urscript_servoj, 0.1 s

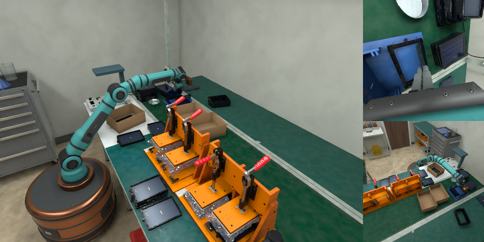R joints -5 41 50 29 84 1, 1045 193 135, 3 49 -87, -4 87 49, 2. Base. Camera 168 -1445 967, 42 73 -54, 86 -51 -1
servoj([-0.0851, 0.7227, 0.8730, 0.5088, 1.4705, 0.0235])
rq_move(251)
set_base([0.000, 0.000, 0.0000])

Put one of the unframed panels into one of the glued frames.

servoj([-0.0856, 0.7196, 0.8865, 0.5251, 1.4561, 0.0163])
rq_move(255)
